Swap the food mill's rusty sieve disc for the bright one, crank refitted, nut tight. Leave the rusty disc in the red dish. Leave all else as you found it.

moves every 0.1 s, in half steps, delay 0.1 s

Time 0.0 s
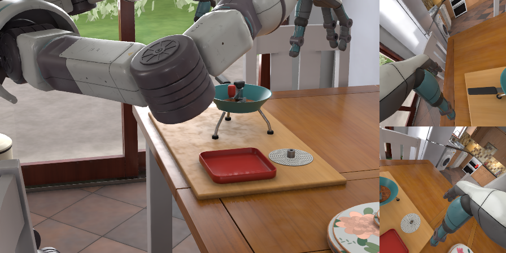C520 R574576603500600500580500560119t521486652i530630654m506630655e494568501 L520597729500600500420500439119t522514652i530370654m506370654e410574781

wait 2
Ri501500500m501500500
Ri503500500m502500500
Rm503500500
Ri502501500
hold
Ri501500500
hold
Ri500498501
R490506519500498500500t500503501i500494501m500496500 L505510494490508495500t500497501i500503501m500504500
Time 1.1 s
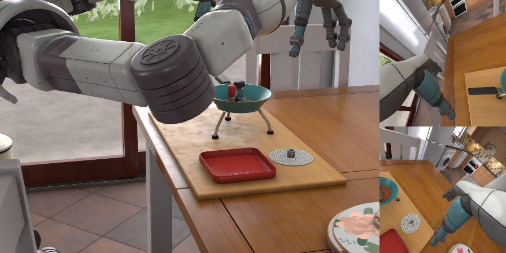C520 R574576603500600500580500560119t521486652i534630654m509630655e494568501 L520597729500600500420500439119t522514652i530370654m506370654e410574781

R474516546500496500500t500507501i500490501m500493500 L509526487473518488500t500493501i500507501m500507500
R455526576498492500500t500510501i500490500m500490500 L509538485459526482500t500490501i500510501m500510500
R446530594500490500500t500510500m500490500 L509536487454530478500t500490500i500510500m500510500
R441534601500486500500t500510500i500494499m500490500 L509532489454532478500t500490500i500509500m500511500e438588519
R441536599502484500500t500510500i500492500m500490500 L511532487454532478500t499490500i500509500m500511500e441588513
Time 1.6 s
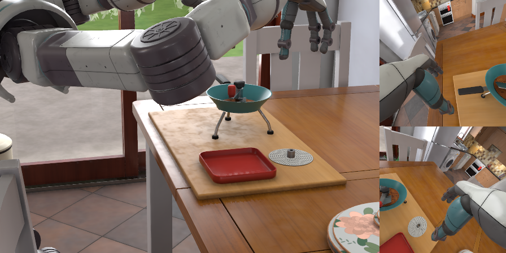C520 R566581616500600499577500564100t522497653i533616655m509619654e494558503 L522603725508597477412496453101t522503653i530382655m506381654e402588785

R443536599502484500500t500510500i500490500m500489500 L514534483454530478500t500490500i500510500m500511500
R443536601502484500500t500511500i500490500m500489500 L516540481456528478500t500489500i500510500m500510500
R443534603502484500500t500506500i500498500m500497500 L513532485467520483500t500489500i500510500m500510500
R441536601502484500500t501524498i500490499m500489498 L507518495483508492500t500490500i500510500m500510500
R441534599502484500500t499500500i500498500m500498500 Lt500491500i500505500m500505500
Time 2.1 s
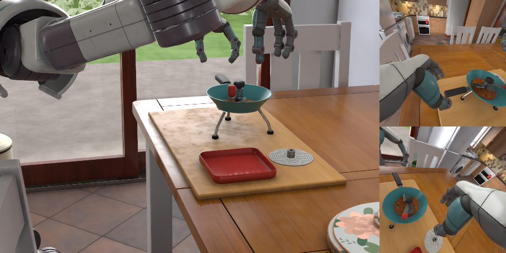C520 R552590642500600499567501574071t522512653i533604655m509604655e497537514 L525611719513581442402500478068t521486653i530398655m506398654e392609785

R443534597502486500500t500501500i500498500m500498500 Lt500498500i500505500m500505500
R450530588502488500500t500492500i500502500m500502501 Lt500498500i500504500m500504500
R459526573502492500500 Lt500496499i500504499m500502499
R474516548t500497500 Lt501480497i500513498m500506499
R488506521504498500500 Lt500499500i501500500m500501500
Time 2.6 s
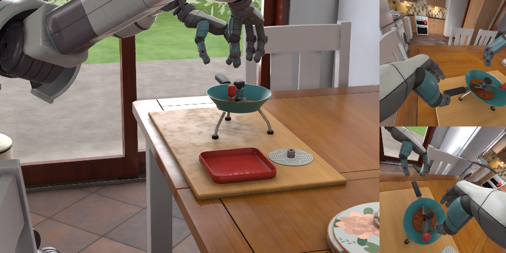C520 R538598665500600499559501581064t522516653i533601655m509601654e503521532 L525611719513579440402500478051t521478653i530407655m506406654e392610785

Li500497501m500499501
Li500494501
hold
hold
hold
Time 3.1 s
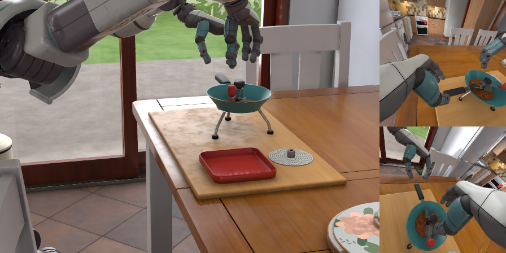C520 R537599667500600500558500581066t521515653i533601654m509601655e503520534 L525611719513579440402500478049t521477653i530407655m506407655e392610785

L500500502
hold
hold
R500500502
hold
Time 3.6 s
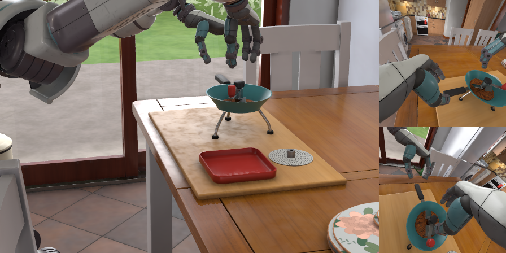C520 R537599667500600500558500581066t521515653i533601654m509601655e503520534 L525611719513579440402500478050t521477653i530407655m506407655e392610785

R500500500500506500500 L500504498t500497500i500503500m500502500
R500506500500532500500e496478518 L503514494t500495500i500506500m500505500
R498510500500556500500e505480531 L503526488t500495500i500506500m500505500
R496514502498572500500e522496542 L503534484t500496500i500506500m500505500
R496514502500584500500e522482564 L504542480500498500500t500496500m500505500
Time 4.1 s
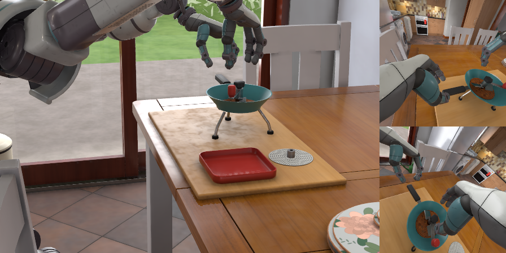C520 R537600667499600500577500564066t521515653i533601654m509601655e503517537 L526615717513579440402500478039t522472653i530413655m506412655e392611784

R496514502500594500500e512450593 L506546474
R496510502498598498500e504430617 L504542472t500495499i500504499m500502499
R496510504498600498500e515456622 L504534478t500501500i500500499m500501500
R498512502498600498500e532494615 L503520488t500500501i500498500m500499500
R498516500498600500500e534508611 Li500498500m500499500
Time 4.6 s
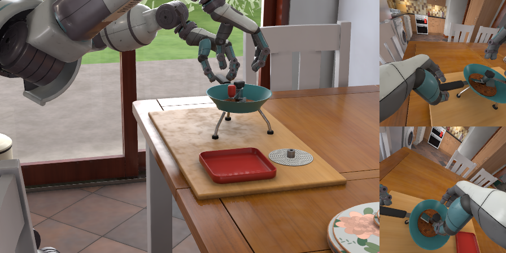C520 R536603667500600501599500486066t521515653i533601654m509601655e508509559 L527624712514579440403500478032t522469653i530417654m506416654e393617782

R500516500498600502500e520496614 L502500498t500499500
R496516502498600500500e523510602
R496516502496600500500e528526587 Lm500501500
R498518500496590502500e522524570
R502512500498556502500e510512545
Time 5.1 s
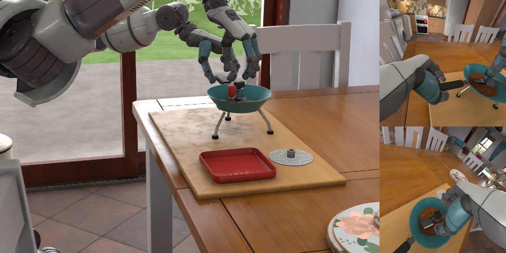C520 R536607667501600501553500415066t521515653i533601654m509601655e515512583 L527625712514579440403500477032t522468653i530416654m506416654e393617782

hold
hold
hold
hold
hold
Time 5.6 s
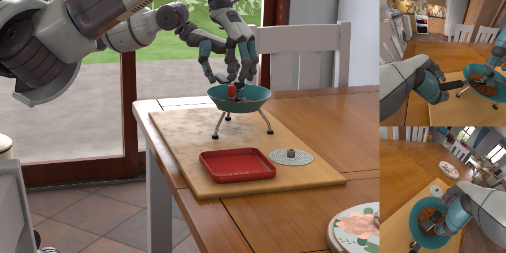C520 R536608667500600500539500408066t521515653i533601654m509601655e516513588 L527625711514579440403500477032t522468653i530416654m506416654e393617782

R500502500
hold
L500500500
hold
R500502500
Rt500501500 Li500498500
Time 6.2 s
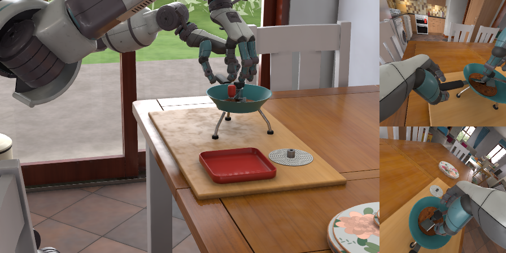C520 R536608667500600500539500408066t521515653i533601654m509601655e516513588 L527625711514579440403500477032t522468653i530416654m506416654e393617782

R500508500500494500500t500505500i500496500m500496500 Lt500496500i500502500m500503500
R502516500500486500500t500508500i500493500m500493500 Lt500495500m500504500
R502526500500484500500t500510500i500490500m500490500 Lm500504500
R502532502500486500500t500511500i500489500m500489500 Lt500501500i500503500m500504500
R502530502500492500500t500510500i500489500m500489500 Li500503501
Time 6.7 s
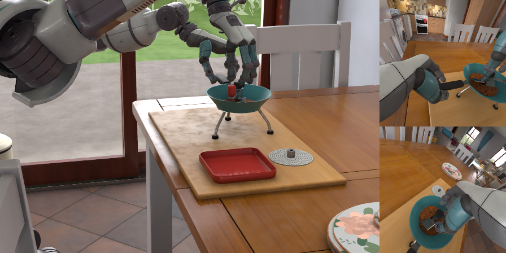C520 R536611667500600500546500411051t521522653i533594655m509594655e517514588 L527625711514579440403500478026t522466653i530418654m506420654e393617782

R502524500500496500500t500509500i500490500m500490500 Li500503500m500502500
R500512500t500509500i500490500m500490500 Lt500499500i500501500m500499500
Rt500509500i500495500m500495500 Lt501485497i500507498m500503499
Rt500502499i500498499m500498499 Lt503469490i500517494m500509496
Rt502519493i498490496m500490495 Lt505456481i499525489m500514494
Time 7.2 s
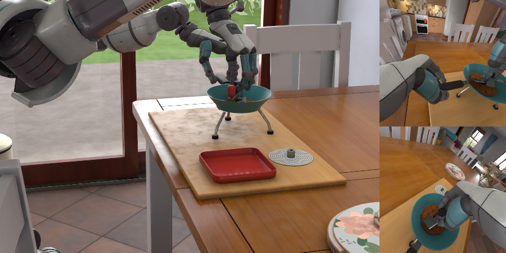C520 R536616667500600500549500413023t522536653i534580655m509580655e518516589 L527625711514579440403500478022t521465653i530422654m506423654e393617782

R500502502t504537484i497480493m499481491 Lt504465485i499521491m500511495
Rt506546477i497475490m498477488 Lt504466486i500522491m501512495
R500500500 Lt505468488i500521493m501511496
Rt506546477i496473490m500476489 Lt504471489i499519493
R500500498500494500500 Lt503475491i499517494m501509496
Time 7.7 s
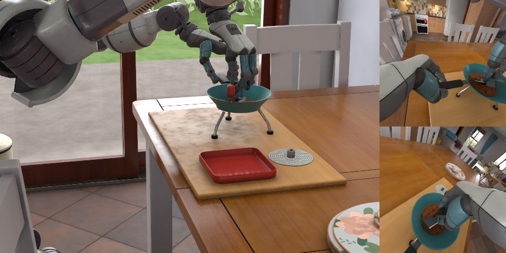C520 R536617668500600500549500413018t522540652i535579654m506577653e518516589 L527625711514579440403500477017t521460652i530423654m506424654e393617782

R500500498500482500500 Lt502479494i500514496m501508497
R500500500500470500500t503544479i494475490m497478490 Lt502483495i500512497m501507498
R500500502500464500500t501540481i494477491m496481491e501502470 Lt502485495i500510497m500506497
R500500502502460500500t499536484i495478492m497483493 Lt501487496i500508497m500505498
R500502500500458500500t498534486i496479493m499486494 Lt501489497i500507498m500504498
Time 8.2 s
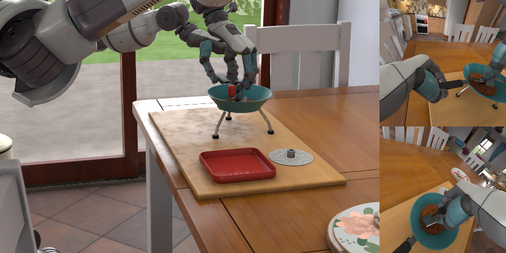C520 R536616667500600500563500422018t526539652i535579655m509576653e518516586 L527625712514579440403500477018t521462653i530423654m506424654e393617782

R498500500500460500500t497532487 Lt501485496i500509497m501504498
R498500500500462500500t495532487m500488494 Lt502479494i500513496m501506497
R498502500502464500500t493531488m500488495 Lm501507497
R500502500502464500500 Lt502477493i499514496m500508497
R498500500500474500500t492531487 Lt502478493
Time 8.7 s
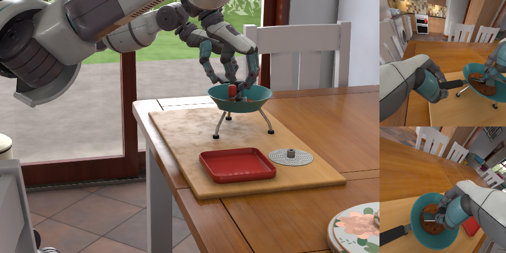C520 R536616667500600500585499447017t529540652i534581655m507575653e517516577 L527625712514579440403500477017t521462653i530423654m506425654e393617782

R498502500500486502500
Rt491531487i496477492m501487494e505510490 Lt502480494i500513496m501507497
Lt502482495i500511497m501506498
Lt502484496i500510497
Rt496530488i497479492 Lt501486496i500509497m500505498
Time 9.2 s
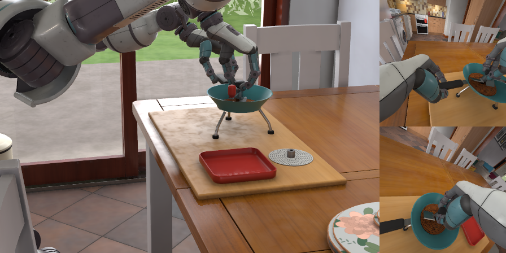C520 R536616667500600500591500458019t523539652i534580655m508578654e518518573 L527625712514579440403500477018t521462653i530423654m506425654e393617782

R500502500500504500500t501515495i498491497m500491497 Lt500493499i500504499m500503499
R502500500500512500500t505500500i500502501m499498500 Lt500499500i499500500m500500499
R502500502500516500500i499504501m499499500 Lt500500499i500499500m500499500
R502500502502514500500t504501500 Lt500500499
R502502502502512500500t503501500i500502500m500500499 Lt500501500i500499500m500499500
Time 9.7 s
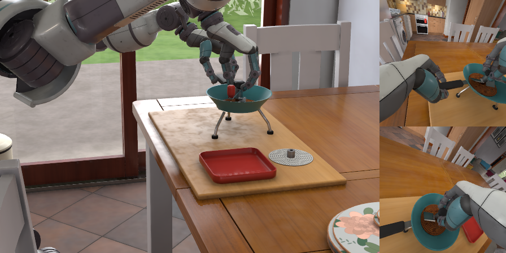C520 R536616667500600499588499452023t521536652i535580655m508579655e518517576 L527625711514579440403500477021t521464653i530422654m506423655e393617782

Rt502500500i500502500m500501500 Lt500501500i500499500
R502500500500504500500t502496500i500505500m500505500 Lt500504500i500496500m500496499
R500500500500504500500t500491500i500507500m501509500 Lt500503500
R500500500t499489500i499507499m501510499 Li500498500m500496500
Rt498494501m501505500
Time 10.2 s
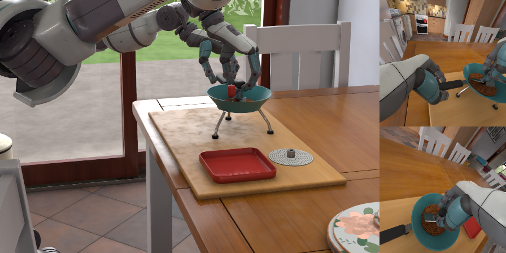C520 R536616667500600500585500447033t523532652i534586655m508585654e518517577 L527625711514579440403500477028t521467653i530418654m505420654e393617782

R500498500500506500500
R500498500500512500500i500501500 Li500499500m500499500
R500496502500530500500
R502496502500550500500
R502496502500568502500
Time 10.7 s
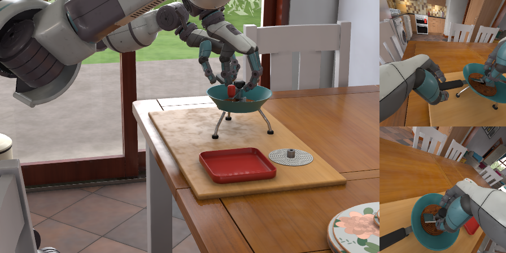C520 R536616667500600501579500438044t521526653i533590654m509590654e518516580 L527625711514579441403500477030t521468653i530417654m505417654e393617782

R502498500500576502500e505504555
R502500500498562500500
R502500500498532500500
hold
hold
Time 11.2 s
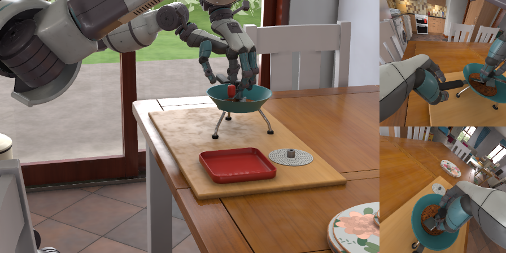C520 R537616668500600500539500408044t521526654i534590654m509590654e518516591 L527625712514579440403500477030t521468653i530417654m505417654e393617782

hold
hold
R498502500500488500500t500503500i500499500m500498500 Lt501498500i500501500m500502500
R498502500500476500500t500507500i500495500m500494500 Lt501495500i500504500m500504500
R498504500500476500500t500509500i500492500m500491500 Lm500504500
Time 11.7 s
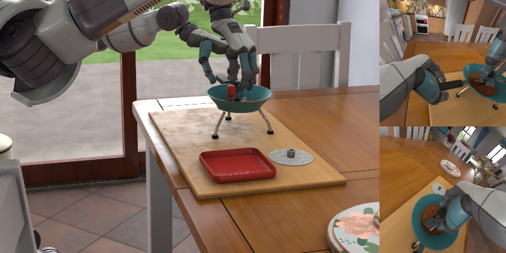C520 R537616668500600500541500409043t522526654i534590654m509590654e518516590 L527625712514579440403500477030t521467653i530417654m505417654e393617782

R498504500500482500500i500490500m500490500 Lt500496500i500504500m500503500
Rt500505500i500496500m500495500 Lt500499500i500500499m501500500
R500502500t500504500i500496500m500500499 Lt500496499i500502499
Rt500501499i500499500m500499499 Lt501492498i500504499m500501499
Rt500504498i500498499m500496499
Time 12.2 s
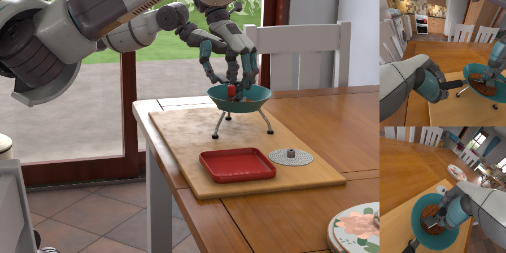C520 R536616667500600500553500415024t522536654i534581655m509581654e518516588 L527625711514579440403500478022t522463653i530421654m506421654e393617782

Rt500506498i499497499m500495499 L502500500t501491498i500505499m500503499
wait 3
Rt502515496i499492498m499491497 Lt502481495i499511497m500505499
Rt504531488i498483494m499484493 Lt503469488i499519493m500509497
Rt506546478i497476491m499476489 Lt504464485i499522491m500511495
Rm499477489 Lt504467487i500522492m500511496
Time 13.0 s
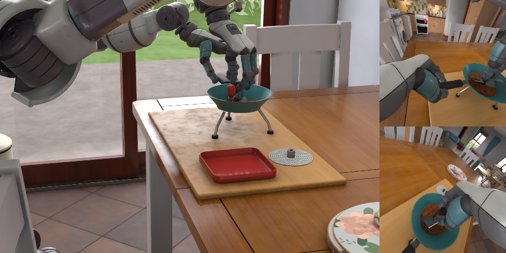C520 R536616667500600500553500415020t522538652i533580654m509579654e518516588 L527625711514579440403500477018t521461653i530422654m506423654e393617782

Rt505540482i497479493m498479491 Lt504470488i500521492
Rt504534486i497482494m498482492 Lt503472490i500519494m501510497
Lt502475492i499517495m501508497
Rm499482493 Lt502479493i499515495m501506497
Lt501483494i499512496m501505497
Lt501487496i499510497m501504498
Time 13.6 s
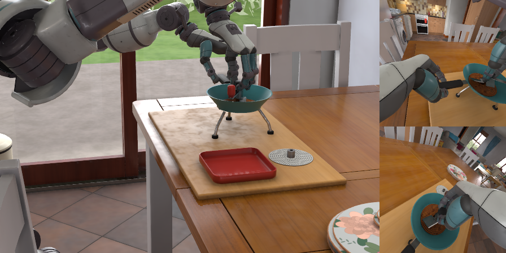C520 R536616668500600500553500415019t522539652i534579654m509579654e518516588 L527625712514579440403500477017t522460653i530422654m505423654e393617782

Rt503533487i497483494m499483493 Lt501488497i499509498
Lt501483495i499512496m500506498
R500500500500494500500e503506492 Lt501481494i500514495
R500500500500484500500 Lt501482495i500513496
R500500500500472500500
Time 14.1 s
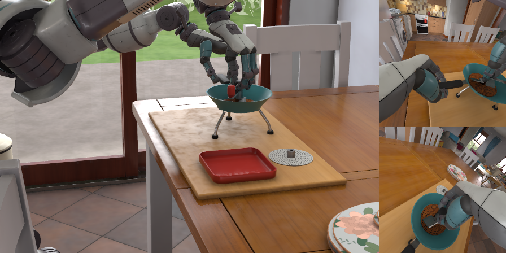C520 R536616668500600500554500416019t522539652i534579654m507578654e518516588 L527625711514579440403500477018t521461653i530422654m505423654e393617782

R500500500502464500500t504535486i497481494m500482492 Lt501483495
R500500500502462500500t503532487i498482494m501484493
R498502498500460500500 Lt501485496i500511497m501505498
R498502500500462500500
R500502500500464500500t503534486m499483492e501508462 Lt501486496
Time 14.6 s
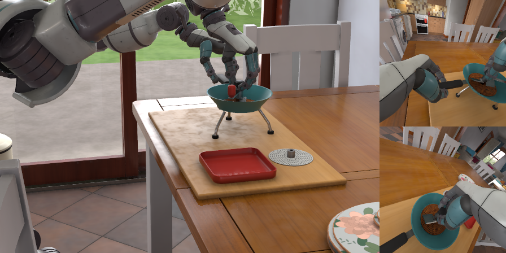C520 R536616667500600500576500435019t522539652i534579654m509578654e518516581 L527625711514579440403500477018t522461653i530422654m506423654e393617782

R500500500502466500500t503538484i496480493m498480491 Li499510497m500504498
R500502500502466500500t504542480i496477491m498478489 Lt501487496
R500502500502474500500t504544479i496476491m499477489
R500500500500486500500t503539483i496479492m500480491
Rt502533487i496482494m500483493
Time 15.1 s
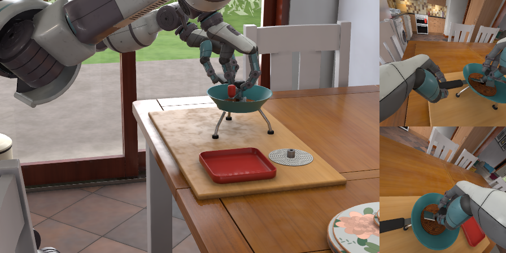C520 R536616667500600500592500460018t522539652i535579654m508578654e517518573 L527625711514579440403500477018t522461653i529422654m506423654e393617782

Rt502531488i497484494m500484493 Lt501484496i500512497m501505498
Rm500485493 Lt501483495i500512496
Rt503535486i497482493m500482492
R500502500500498500500t503537484i496481493 Lt501488496i500509497m500504498
R500500500500484500500t502532487i497483494m500484493 Lt500496499i500503499m500501499
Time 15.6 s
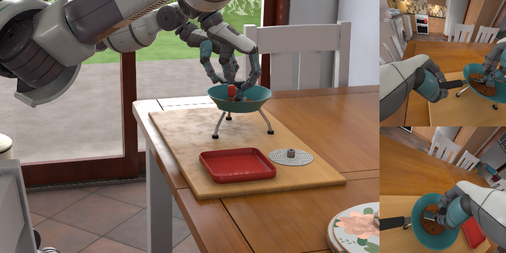C520 R536616667500600500592500462019t522539652i534579654m508578654e517518572 L527625711514579440403500477018t522461653i530422654m506423654e393617782

R500500500500464500500t502528490i497485495m500486494 Lt500501500i500500501m500499500
R500500498500442502500t501525492i498487496m500487495 Li500499500
R500500498500424502500t501523492i498488496m500488495e496542403 Lm500499500
R498502498502410500500t501521493i498489497m500489496 Lt500501500i500499500m500499500
R498502496502402500500t501520494i498490497m499490496 Lt500503500i500497500m500497500
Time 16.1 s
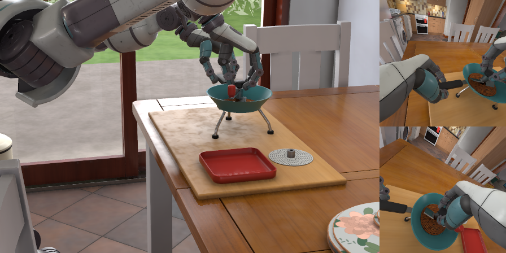C520 R536616667500600499600500498020t522538653i534579654m509578654e517522560 L527625711514579440403500477022t521463653i530421654m506421654e393617782

R500502496502406500500 Lt500504500i500496500m500497500
R500502496502416502500e473526417 Li500498500m500497500
R500502498502422502500e466488449 Li500499500m500498500
R500502498502426502500e471484461
R500502496502434502500e482498472
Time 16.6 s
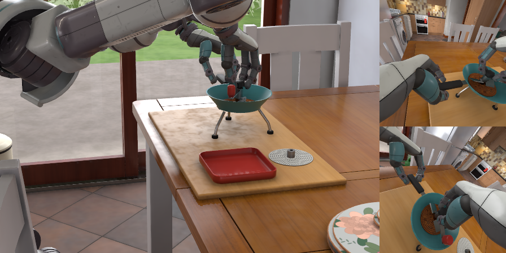C520 R536616667500600499573500569020t522538653i534579654m508578654e511530538 L527625711514579440403500477029t521467653i530417655m506418654e393617782

R500504496502440502500
R500504496500440502500
R500504498500440502500
R500504498500438502500
R500504498500438502500
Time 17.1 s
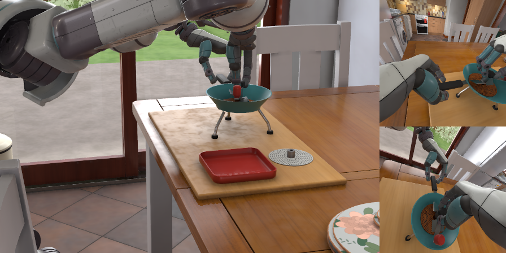C520 R536616667501600500525500597020t522538653i534579654m508579654e510534533 L527625711514579440403500477030t521467653i530417655m506417654e393617782

R500504498500438502500
R500504498500434502500
R502504498500426502500
R502504500498418502500
R502504500498408502500
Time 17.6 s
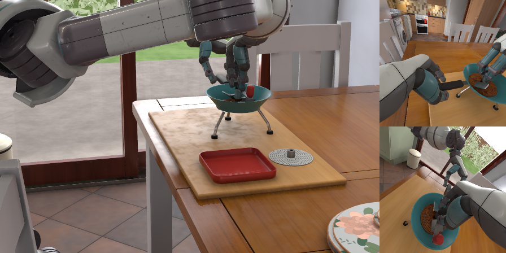C520 R536616666501600501469500595020t522538653i534579654m508579654e516544536 L527625711514579441403500477030t521467653i530417655m506417654e393617782

R502504500498396502500
R502504502498386502500
R502502502496380502500
R502502504496378502500t499519494i498489497
R500502504494376501500
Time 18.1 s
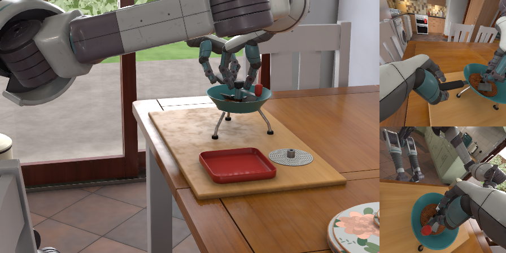C520 R537616666501600502406500533020t522538653i534579654m508579654e526545558 L527625711514579441403500477030t521467653i530417655m506417654e393617782

R500500504494376499500
R500500504496376498500
R500500504496376498500
R498500504496376498500
R498500504494394497500
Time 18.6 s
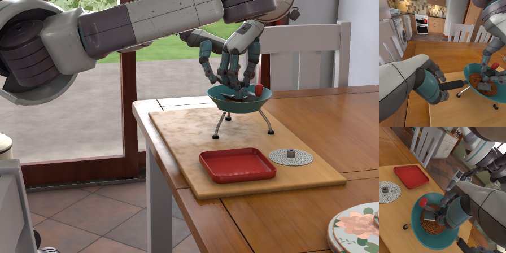C520 R537616667500600502426501433020t521538653i534579654m508579654e530543583 L527625711514579440403500478030t521467653i530417655m506417654e393617782

R498500504496440498500e500498520
hold
R500500502498498498500
R500500502
hold
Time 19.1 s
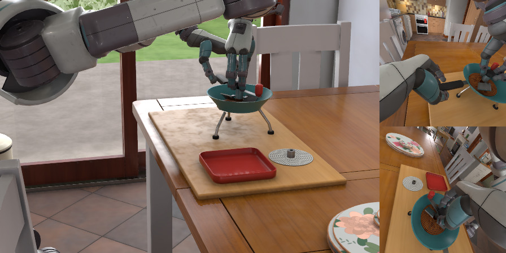C520 R537616667500600500466500406020t521538653i534579654m508579654e530542588 L527625711514579441403500477030t521467653i530417655m506417654e393617782

R500500500500500500500
L498500500
hold
hold
hold
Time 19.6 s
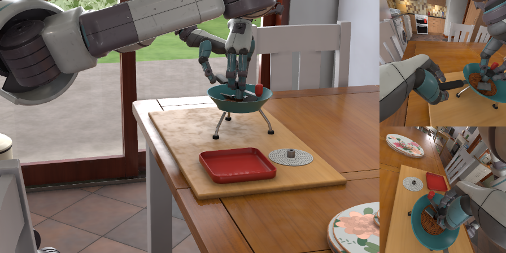C520 R537616667500600500466500406020t521538653i534579654m508579654e530542588 L527625711514579440403500477030t521467653i530417655m506417654e393617782

Rt500512497i499493498m500494498
R502500500t500502500i500499500m500499500
Rt500499500i500501500m500501500
R502500500500502500500
Ri500501500m500501500
R502502500500504500500t500499500i500501500
R500500500500508500500t500496500i500504500m500504500
R500498500500516500500t500493500i500506500m500506500
